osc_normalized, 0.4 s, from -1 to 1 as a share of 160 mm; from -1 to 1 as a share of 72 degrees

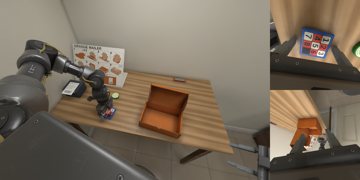R 385 -274 176, 18 71 -68, -96 -1 -27, 60. L 377 376 17, -1 0 -100, 100 9 -1, 108. Base. Head 27 49. Camera 119 35 689, 58 29 -76, 45 -89 0

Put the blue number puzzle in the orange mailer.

[0.000, 0.000, 0.000, 0.000, 0.000, 0.000, -0.08, 0.000, 0.000, 0.000, 0.000, 0.000, 0.000, -0.32, 0.000, 0.000, 0.000, 0.000, 0.000]
